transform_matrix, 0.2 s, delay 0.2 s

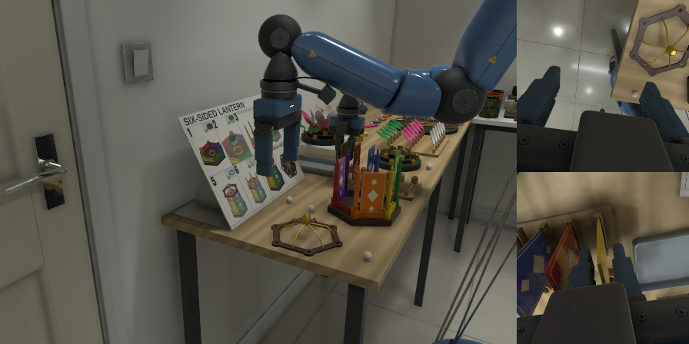R 536 -119 90, 1 0 -100, 100 0 1, 24. L 483 417 235, 0 0 -100, 0 -100 0, 94. Base. Camera 126 1092 489, 48 -81 -34, -86 -51 0
right matrix: 0.004 1.000 0.006 0.536 1.000 -0.004 -0.001 -0.119 -0.001 0.006 -1.000 0.090; gripper: 0.024
left matrix: 1.000 0.000 0.000 0.483 0.000 -1.000 0.000 0.417 0.000 0.000 -1.000 0.235; gripper: 0.094
base: 0.000 0.000 0.000

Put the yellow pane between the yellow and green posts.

right matrix: 0.004 1.000 0.006 0.536 1.000 -0.004 -0.001 -0.119 -0.001 0.006 -1.000 0.091; gripper: 0.019
